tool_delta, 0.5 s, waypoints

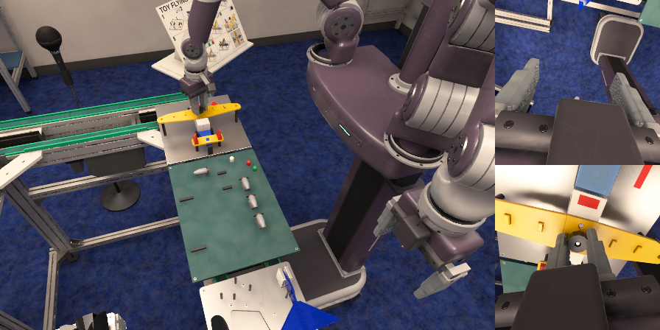R -135 659 826, -1 100 1, 71 0 71, 25. L 256 451 215, 0 100 0, -32 0 95, 94. Base. Camera 1685, 2 75 66, 100 -3 0

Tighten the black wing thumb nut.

R501500500500500625495 L500500500500500500500 B500500500
